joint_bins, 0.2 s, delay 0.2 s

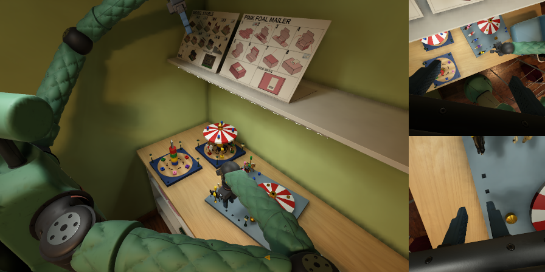R joints 102 66 -119 124 -96 72 -27, 615 -339 133, 0 1 -100, 100 -9 0, 32. L joints 131 22 -87 75 127 -95 18, 740 -31 834, 12 -33 -94, -71 -69 15, 110. Torso joints 733. Base. Camera 88 -685 968, 60 55 -58, 66 -75 -4

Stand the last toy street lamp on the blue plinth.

127 134 125 120 127 125 114 73 127 129 128 130 128 129 128 255 131 128 128 128
